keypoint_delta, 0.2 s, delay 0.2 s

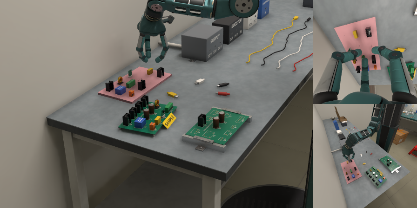R -49 668 1618, -10 99 2, 24 4 -97, 26, tips 0 -18 152, 25 14 153, -16 9 152. Base. Camera 763, -2 47 88, 100 4 0

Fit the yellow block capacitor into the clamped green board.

R481527550506504491545499499t500500499i500500500m500500500 B500500500
